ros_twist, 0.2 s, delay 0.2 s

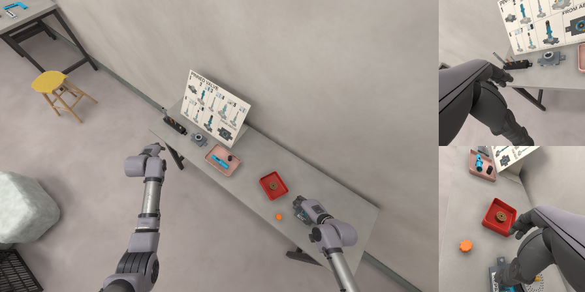R 327 -376 132, 0 0 -100, 97 25 0, 68, tips 15 5 124, 24 88 125, 5 88 125, -11 40 66, -27 38 59. L 571 262 217, 0 0 -100, -100 0 0, 96, tips 15 12 123, 26 -105 124, 5 -106 125, -16 -106 122, -40 -102 103. Base. Camera 223 -2 1034, 45 -2 -89, -4 -100 0

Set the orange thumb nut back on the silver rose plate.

right_twist: {linear: {x: -0.002, y: 0.097, z: -0.113}, angular: {x: 0.00, y: 0.00, z: 0.64}}
right_gripper: {position: 0.069}
right_thumb: {thumb_x: 0.000, thumb_y: 0.000, thumb_z: 0.000}
right_index: {index_x: 0.000, index_y: 0.000, index_z: 0.000}
right_middle: {middle_x: 0.000, middle_y: 0.000, middle_z: 0.000}
right_ring: {ring_x: 0.000, ring_y: 0.000, ring_z: 0.000}
right_little: {little_x: 0.000, little_y: 0.000, little_z: 0.000}
left_twist: {linear: {x: 0.000, y: 0.000, z: 0.000}, angular: {x: 0.00, y: 0.00, z: 0.00}}
left_gripper: {position: 0.096}
left_thumb: {thumb_x: 0.000, thumb_y: 0.000, thumb_z: 0.000}
left_index: {index_x: 0.000, index_y: 0.000, index_z: 0.000}
left_middle: {middle_x: 0.000, middle_y: 0.000, middle_z: 0.000}
left_ring: {ring_x: 0.000, ring_y: 0.000, ring_z: 0.000}
left_little: {little_x: 0.000, little_y: 0.000, little_z: 0.000}
cmd_vel: {linear: {x: 0.000, y: 0.000}, angular: {z: 0.00}}
